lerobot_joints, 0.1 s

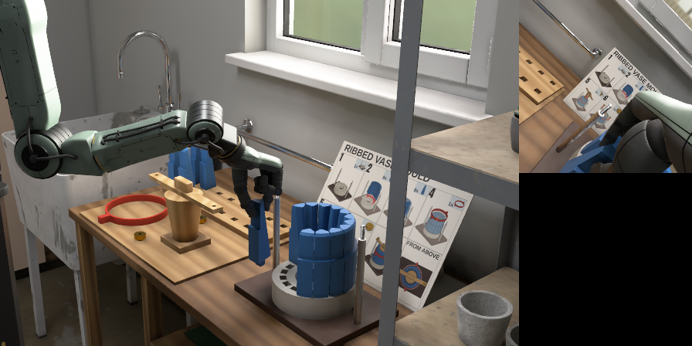R joints 61 -1 110 28 -77 -49, 396 -348 222, 7 -10 -99, 97 -21 9, 10, tips 19 34 148, 21 74 150, 8 54 76, -13 51 68. Torso joints 831. Camera -701 -1155 814, 75 56 -35, 59 -80 0
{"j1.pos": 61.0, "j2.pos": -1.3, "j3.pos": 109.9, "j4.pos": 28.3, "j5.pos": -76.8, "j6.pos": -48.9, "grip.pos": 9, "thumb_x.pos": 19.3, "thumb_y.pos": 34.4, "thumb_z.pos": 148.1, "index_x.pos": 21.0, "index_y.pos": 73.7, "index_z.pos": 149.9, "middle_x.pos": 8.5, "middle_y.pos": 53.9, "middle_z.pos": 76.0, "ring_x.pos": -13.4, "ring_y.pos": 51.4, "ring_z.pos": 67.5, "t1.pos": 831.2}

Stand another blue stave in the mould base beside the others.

{"j1.pos": 66.0, "j2.pos": 3.9, "j3.pos": 104.6, "j4.pos": 30.4, "j5.pos": -79.6, "j6.pos": -53.8, "grip.pos": 0, "thumb_x.pos": 21.4, "thumb_y.pos": 53.4, "thumb_z.pos": 142.4, "index_x.pos": 24.0, "index_y.pos": 54.2, "index_z.pos": 143.1, "middle_x.pos": 8.4, "middle_y.pos": 53.4, "middle_z.pos": 76.2, "ring_x.pos": -13.4, "ring_y.pos": 51.4, "ring_z.pos": 67.5, "t1.pos": 831.3}
